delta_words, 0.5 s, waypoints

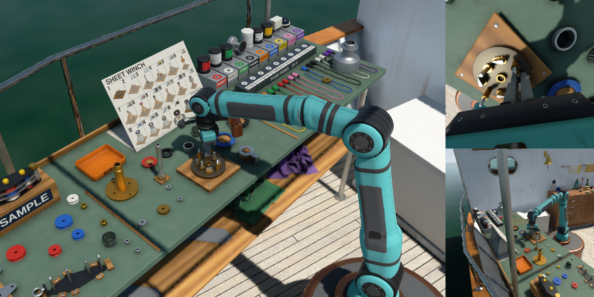R -63 1112 1312, 0 100 0, -27 0 96, 7. Base. Camera 1168, 0 64 77, 100 0 0

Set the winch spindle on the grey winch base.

R up 4 tipaway 0 open 10
